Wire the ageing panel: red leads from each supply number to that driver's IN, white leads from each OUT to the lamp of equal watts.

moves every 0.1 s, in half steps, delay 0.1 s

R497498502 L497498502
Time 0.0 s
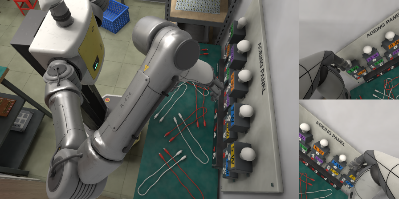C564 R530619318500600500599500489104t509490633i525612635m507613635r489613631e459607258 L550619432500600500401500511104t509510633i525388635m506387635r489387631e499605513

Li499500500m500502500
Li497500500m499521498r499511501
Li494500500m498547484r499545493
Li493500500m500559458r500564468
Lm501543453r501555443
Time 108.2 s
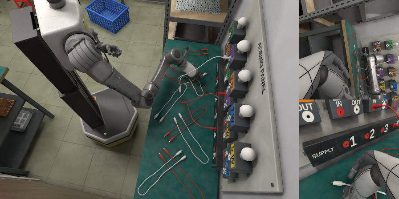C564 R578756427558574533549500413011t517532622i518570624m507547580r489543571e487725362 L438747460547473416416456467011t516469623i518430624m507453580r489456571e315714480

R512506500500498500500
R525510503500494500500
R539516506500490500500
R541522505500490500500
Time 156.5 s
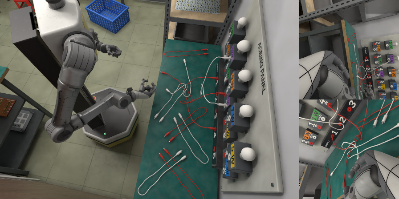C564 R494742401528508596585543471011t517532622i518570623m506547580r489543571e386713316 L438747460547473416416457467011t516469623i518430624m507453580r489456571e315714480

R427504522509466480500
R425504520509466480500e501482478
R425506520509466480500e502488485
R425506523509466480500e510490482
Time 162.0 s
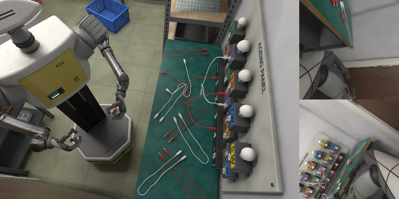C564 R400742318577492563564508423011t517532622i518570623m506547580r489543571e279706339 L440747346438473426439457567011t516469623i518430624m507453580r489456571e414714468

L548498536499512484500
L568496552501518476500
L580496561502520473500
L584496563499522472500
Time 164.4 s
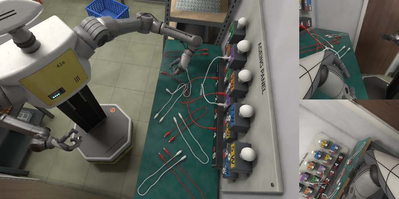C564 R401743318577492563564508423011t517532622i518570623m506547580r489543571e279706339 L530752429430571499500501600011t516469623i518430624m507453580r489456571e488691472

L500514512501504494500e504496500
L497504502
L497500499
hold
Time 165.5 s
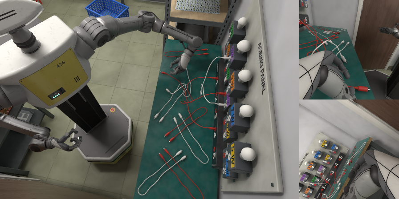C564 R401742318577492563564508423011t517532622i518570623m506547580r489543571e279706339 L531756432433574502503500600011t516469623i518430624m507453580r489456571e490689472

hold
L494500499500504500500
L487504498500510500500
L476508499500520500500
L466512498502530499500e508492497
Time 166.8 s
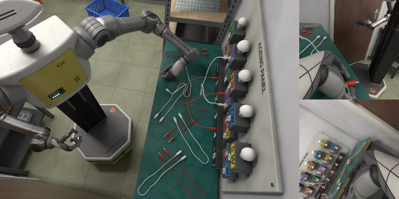C564 R401742318577492563564508423011t517532622i518570623m506547580r489543571e279706339 L520766433437574524536500593011t517468622i518430624m507453580r489456571e494689469

hold
Lt500498500i500502500
Lt501495500i501505500
hold
Lt501495500i501505500
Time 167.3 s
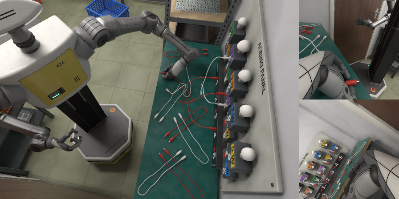C564 R401742318577492563564508423011t517532622i518570623m506547580r489543571e279706339 L520766433438574524536500593009t517467622i518431624m507453580r489456571e494689469

Lt501495500i501505500
Li500505500
Lt501496500i500505500
Lt500497499i500504498
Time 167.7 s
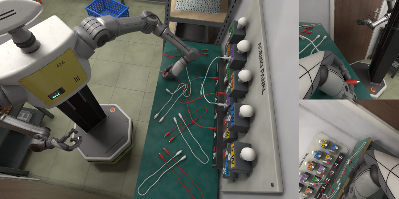C564 R401742318577492563564508423011t517532622i518570623m506547580r489543571e279706339 L520766433438574524536500593001t518462622i519437624m507453580r489456571e494689469

Lt501492497i502509495m500500497r500500497
Lt501487495i502513493
Lt501486495i502513493m500500496r500500497
Lt501487496m500500497r500500497
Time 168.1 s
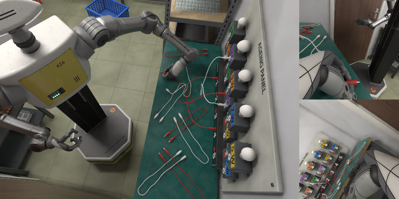C564 R401742318577492563564508423011t517532622i518570623m506547580r489543571e279706339 L520766433438574524536500593000t518462622i519438623m507453578r489456569e494689469

Lt501487496m500500497r500500497
Lt501487496m500500497r500500497
Lt501487495m500500497r500499497
Lt501487495m500500497r500499497
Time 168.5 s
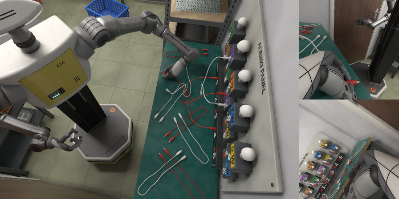C564 R401742318577492563564508423011t517532622i518570623m506547580r489543571e279706339 L520766433438574524536500593000t518461622i519439623m507453574r489456565e494689469

L497494499t501487495m500500497r500499497
L499484498t501487496m500500497r500499497
L502466496499502498500t501489496i502511495m500500497
L506446491501506497500t500493498i501507497m500499497r500499498
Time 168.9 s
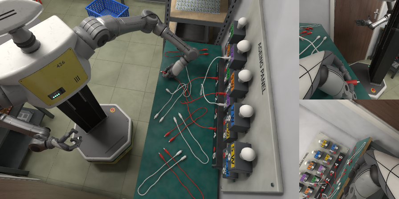C564 R401742318577492563564508423011t517532622i518570623m506547580r489543571e279706339 L521763433438575524537500593000t518461622i519439623m507453570r489454561e494686470

L513426480500512496500t500494498i501506498
L521410473499516494500t500494498m500499499
L524402471496520493500t501493498i502508497e539424502
L525402468496520493500t501492497i502509495e542422495
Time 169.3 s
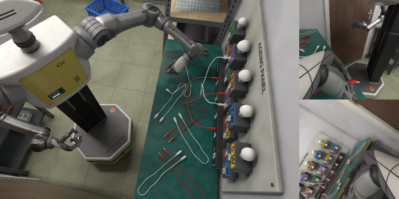C564 R401742318577492563564508423011t517532622i518570623m506547580r489543571e279706339 L524747429444577530546499589000t518461622i519438624m507452568r489454560e496679472

L524414471497522492500t501490497i502511495e538434489
L520432476497526492500t501489496i502512494e534436486
L519454481496528490500t501490497i501510495e528452485
L515474486495530489500t501492497i501509495e523468484
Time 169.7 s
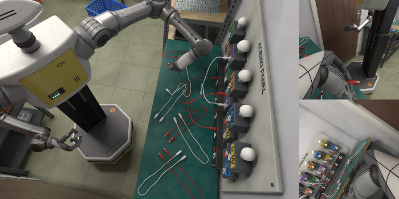C564 R401743318577492563564508423011t517532622i518570623m506547580r489543571e279706339 L531730423458582538564497577000t518461622i520439624m507452568r489454560e506661469

L513486490494534487500t501494498i501506497e519470486
L512490493494534487500i501507497
L512490493494534487500i501506497e511482491
L512488493496534486500e513468490
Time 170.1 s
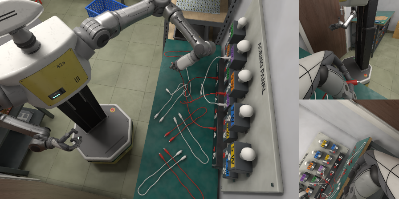C564 R401742318577492563564508423011t517532622i518570623m506547580r489543571e278706339 L535728421476587543581493559000t518461622i519438624m507452568r489454560e510656466

L512488493496534486500i502507496e511474491
L511488491496534486500e507486493
L512490493495534484500i501507497
L512490493493534485500
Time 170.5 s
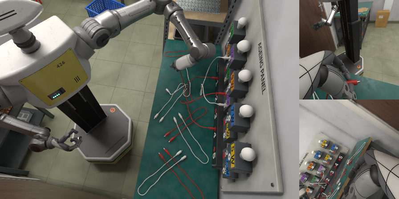C564 R401742318577492563564508423011t517532622i518570623m506547580r489543571e279706339 L539726420498590544592485536000t518461622i520438624m507452568r489454560e511651465

L510490494494534487500
L511488495496534486500
L511490495496534486500
L510490494496536486500
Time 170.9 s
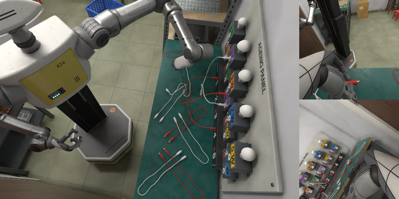C564 R401742318577492563564508423011t517532622i518570623m506547580r489543571e279706339 L542725419515591539596477515000t518461622i519438624m507452568r489454560e512650465

L513490494496536486500
L513490494496534486500
L511490495494534487500
L511490495494534487500
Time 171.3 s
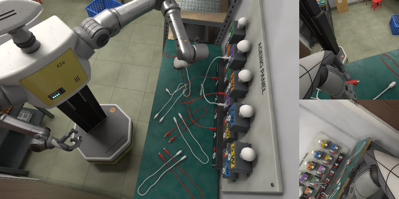C564 R401743318577492563564508423011t517532622i518570623m506547580r489543571e279706339 L547723417536589528593466487000t518461622i519438624m507452568r489454560e511645466

L511490495495534484500
L512490497495534484500
L512490497496534486500
L512492497496534486500
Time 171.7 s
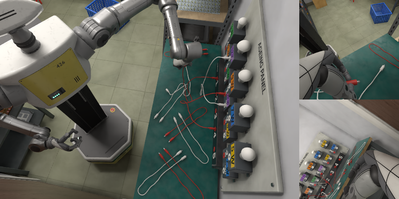C564 R401742318577492563564508423011t517532622i518570623m506547580r489543571e279706339 L550721416549586515585457468000t518461622i519438624m507452568r489454560e509640468

L514492496494536487500
L514490496494536487500e485466509
L514490496496534486500t501492498i502509496e482482516
L515492498496534486500t501494498i502508496e477504524
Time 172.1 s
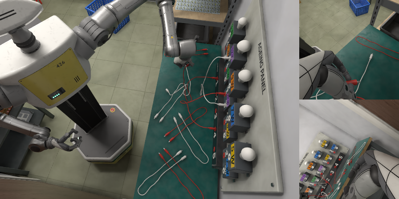C564 R401742318577492563564508423011t517532622i518570623m506547580r489543571e279706339 L554719414559581498569448449000t518461622i519438624m507452568r489454560e506632469

L514492496493534485500
L515492498493534485500t501492497i501508496
L515490498496534486500t501491497i501510495
L515490498496534486500t501490496i501511494
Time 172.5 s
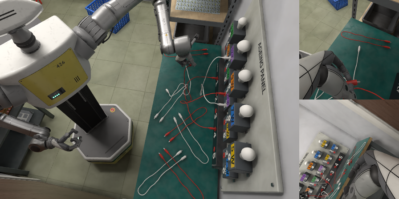C564 R401742318577492563564508423011t517532622i518570623m506547580r489543571e279706339 L558717413564573476545439435000t518461622i519439624m507452568r489454560e499637477

L517492497495534484500t501491497i502509495
L518492496495534484500t501490497i502510495
L523494495496532486500t501488496i502511494
L532496494496530486500t501487495i502513493
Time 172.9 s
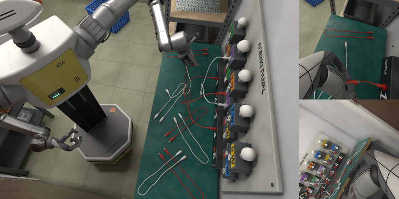C564 R401742318577492563564508423011t517532622i518570623m506547580r489543571e279706339 L563716411562565457521433428000t518461622i519439623m507452568r489454560e492642483

L550498490495526489500t501487495
L568500488496522490500t501487495
L580502486497520492500t501487495
L584504483497518492500e550450455
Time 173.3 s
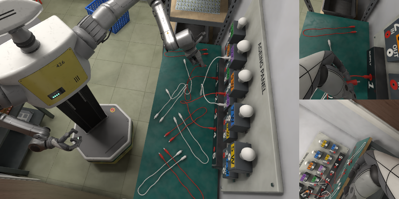C564 R401742318577492563564508423011t517532622i518570623m506547580r489543571e279706339 L577716409558560444503431428000t518461622i519439623m507452568r489454560e495641480

L581504483497516492500e556416442
L573502485497514495500e554428436
L556498491498510497500e534472460
L538496497500504496500e513508490
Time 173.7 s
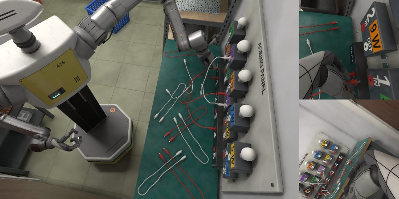C564 R401743318577492563564508423011t517532622i518570623m506547580r489543571e279706339 L592717405554557438492430429000t518461622i519439623m507452568r489454560e504630471

L517498501501502497500
Lt501491497i502509496
L497496499t501494498i501506497
hold
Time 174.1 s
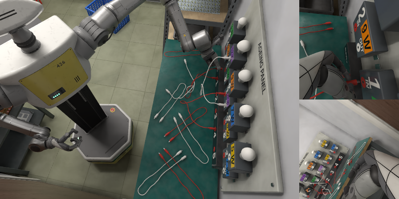C564 R401742318577492563564508423011t517532622i518570623m506547580r489543571e279706339 L595717405553556437490430430000t518461622i519439624m507452568r489454560e506631469

Li501506497
Lt501494498
hold
hold
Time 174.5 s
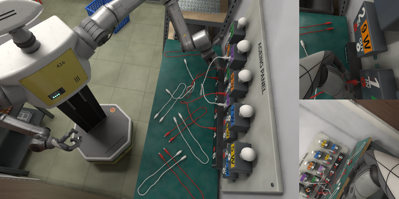C564 R401742318577492563564508423011t517532622i518570623m506547580r489543571e279706339 L595717405554556437490430430000t518461622i519438624m507452568r489454560e506631469

hold
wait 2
Le503484493
Le508470483
Le509466480
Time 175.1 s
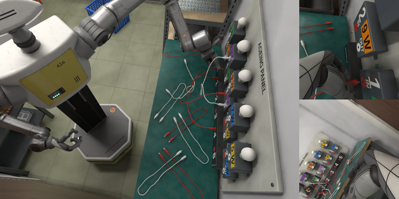C564 R401742318577492563564508423011t517532622i518570623m506547580r489543571e279706339 L595717405554556437490430430000t518461622i519438624m507452568r489454560e507630468

Le508474483
Le506480487
hold
Le503490493
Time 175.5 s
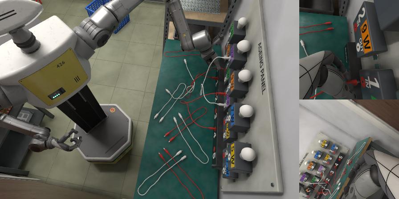C564 R401743318577492563564508423011t517532622i518570623m506547580r489543571e279706339 L595717405554556437490430430000t518461622i519438624m507452568r489454560e508624465

hold
L499496498499500503500
L499496498501502506500
L502494499501504506500
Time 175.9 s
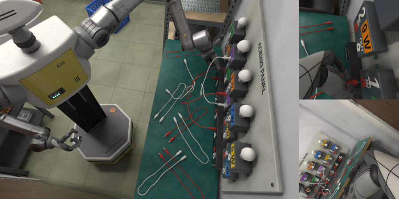C564 R401743318577492563564508423011t517532622i518570623m506547580r489543571e279706339 L595717405552557437491430430000t518461622i519438624m507452568r489454560e509622464

L502494499501504506500e504498495
L502496496501502506500e506496491
L504496495e506494491
L505496497501500502500e506494491
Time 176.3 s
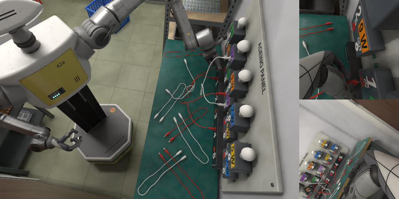C564 R401743318577492563564508423011t517532622i518570623m506547580r489543571e279706339 L596717405549559436493430429000t518461622i519438624m507452568r489454560e510622463

L506496499501500502500e506494491
L504498500e507494489
L503498498e505494492
Le505496492
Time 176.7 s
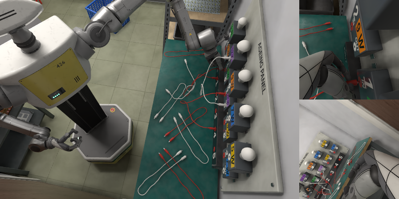C564 R401743318577492563564508423011t517532622i518570623m506547580r489543571e279706339 L597717404548560436493430429000t518461622i519438624m507452568r489454560e511621461

Lt501493498i501508497
Lt501492497i501509496
Lt502490497i502510495
Lt502489496i502511494
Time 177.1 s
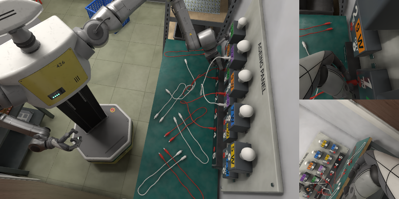C564 R401742318577492563564508423011t517532622i518570623m506547580r489543571e279706339 L598717405548560436493430429000t518461622i519439624m507452568r489454560e511620460

Lt502483493i503517490m500500501r500500501
Lt504472486i506526482m500500502r500500502
Lt505465480i507532475m500500501r500500501
L501496497t505465479i505532474
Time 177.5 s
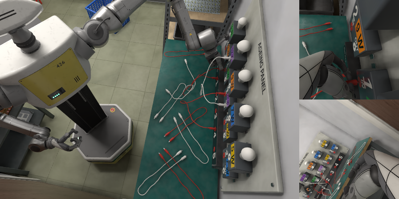C564 R401742318577492563564508423011t517532622i518570623m506547580r489543571e279706339 L598717404548560436493430429000t518461622i521439623m507452569r489454561e511620460

L502498499t506464479i507532475m500500499r500500499
L506500499t505465479e505494490
L511500498t506465479e510488482
L517498497t506465479i508532475e514488477
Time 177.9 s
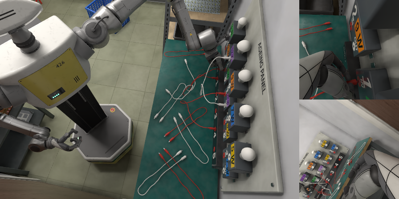C564 R400742318577492563564508423011t517532622i518570623m506547580r489543571e279706339 L598717404548560436493430429000t518460622i519439623m507452568r489454561e512619458

L520498497t505465479e514488477
L520498497t505465479e512488478
L518500498t505465479e510490482
L515498498t505465479
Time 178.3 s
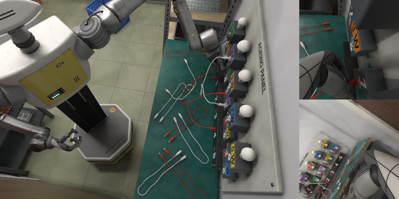C564 R400742318577492563564508423011t517532622i518570623m506547580r489543571e279706339 L600717404548560436493430429000t518460622i519439623m507452568r489454561e514617456

Lt505465479
Lt505465479
Lt505465479
Lt503474487i505524484
Lt501492497i502508496
L511498498t500501500i500499500
L508500497
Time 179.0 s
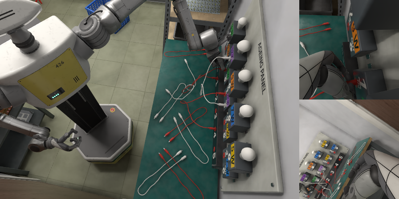C564 R400742318577492563564508423011t517532622i518570623m506547580r489543571e279706339 L600716404548560436493430429000t518461622i519439623m507452568r489454561e514617455

L499500498t500501500i499499500
L488498500t500501500i500498500
L480494503t499503500i499496500
L469486514t499506499i499492500m500501504r500501503
